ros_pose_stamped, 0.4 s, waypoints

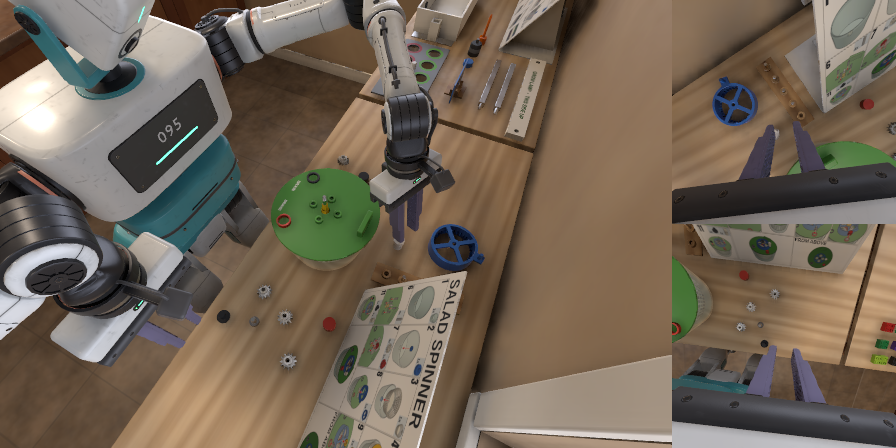R 340 -231 263, 0 0 -100, 5 -100 0, 25. L 544 139 155, 20 -7 -98, -36 -93 0, 30. Base. Camera 594 -219 745, -26 44 -86, 87 49 -1
right_pose: {position: {x: 0.3405, y: -0.2307, z: 0.2626}, orientation: {x: 1.000, y: 0.027, z: -0.001, w: 0.001}}
right_gripper: {position: 0.0253}
left_pose: {position: {x: 0.5441, y: 0.1394, z: 0.1552}, orientation: {x: 0.978, y: -0.180, z: 0.107, w: 0.018}}
left_gripper: {position: 0.0304}
base: {forward: 0.0000, left: 0.0000, turn_left: 0.000}

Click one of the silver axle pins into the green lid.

right_pose: {position: {x: 0.3404, y: -0.2306, z: 0.2627}, orientation: {x: 1.000, y: 0.027, z: -0.001, w: 0.001}}
left_pose: {position: {x: 0.5824, y: 0.0979, z: 0.0651}, orientation: {x: 0.966, y: -0.231, z: 0.117, w: 0.027}}
base: {forward: -0.0002, left: 0.0000, turn_left: 0.000}
